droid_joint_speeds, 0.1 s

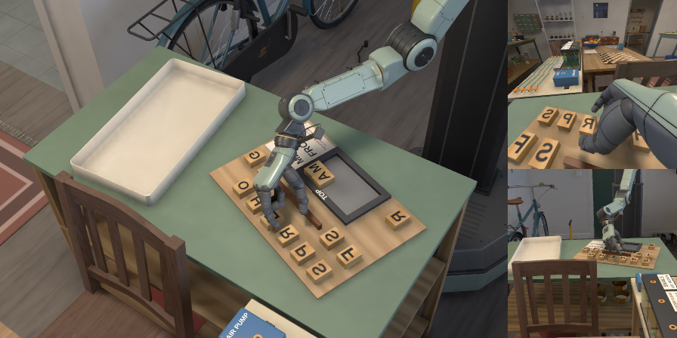R joints 34 32 58 39 -54 -4, 753 -259 874, 31 50 -81, 86 -51 1, 37, tips 20 17 148, 20 95 150, 8 53 90, -13 48 80. Torso joints 696. Camera 1613 183 2130, -57 -35 -75, -46 88 -6

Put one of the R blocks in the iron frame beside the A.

[-0.09, 0.34, -0.87, 0.20, 0.46, -0.33, 0.68, 0.000, 0.000, 0.000, 0.000, 0.000, 0.000, 0.000, 0.000, 0.000, 0.000, 0.000, 0.000, 0.000]
